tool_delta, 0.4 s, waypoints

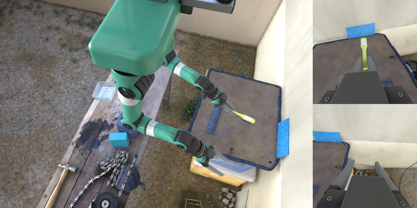R 293 981 253, 75 59 -30, -37 1 -93, 63. L 409 1032 557, 73 58 -35, -43 0 -90, 16. Base. Camera 1788, 0 86 51, 100 0 0

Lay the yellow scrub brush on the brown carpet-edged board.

R500500500 L449449547513500491494 B500500500
